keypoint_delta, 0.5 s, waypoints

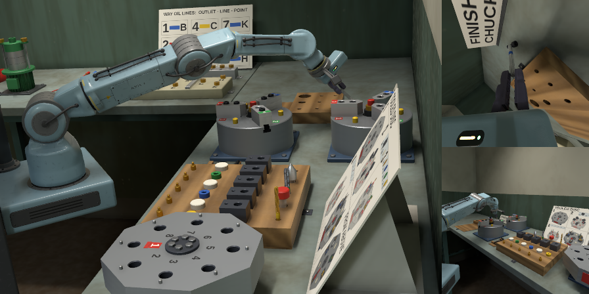R 303 519 1821, 57 78 24, -70 62 -35, 9. Base. Camera 622, -3 35 94, 100 9 0

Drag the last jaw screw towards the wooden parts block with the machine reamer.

R499496497490510494501498500 B500500500
